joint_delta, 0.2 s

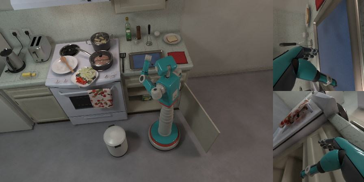R joints -3 11 -24 120 -3 -45 11, 334 -38 771, 39 15 -91, 85 31 42, 63, tips 10 -8 81, 14 70 82, 3 70 83, -8 70 80, -19 69 68. L joints 80 -20 -46 68 36 -82 -24, 397 -168 992, 47 6 -88, -17 99 -3, 63, tips 10 8 81, 14 -69 82, 3 -70 83, -8 -70 80, -19 -69 68. Torso joints 299. Camera -499 966 2346, 42 -45 -79, -77 -64 -5

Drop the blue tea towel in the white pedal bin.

R498498504506503497494500t500500500i500500500m500500500r500500500l500500500 L500498504504496495500500t500500500 T494
